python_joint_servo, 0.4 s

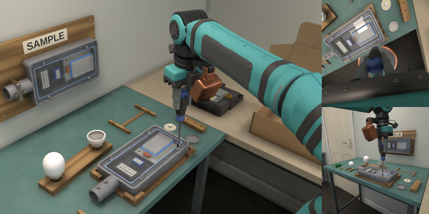R joints 3 -22 114 0 88 170, 425 -21 214, 0 0 -100, 11 -99 0, 31. Camera -264 468 751, 71 -43 -55, -49 -87 5
arm.servo_j([0.057, -0.392, 1.989, 0.000, 1.544, 2.974])
arm.gripper.move(0.031)

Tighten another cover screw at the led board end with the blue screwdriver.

arm.servo_j([0.055, -0.391, 1.982, 0.000, 1.552, 2.470])
arm.gripper.move(0.022)
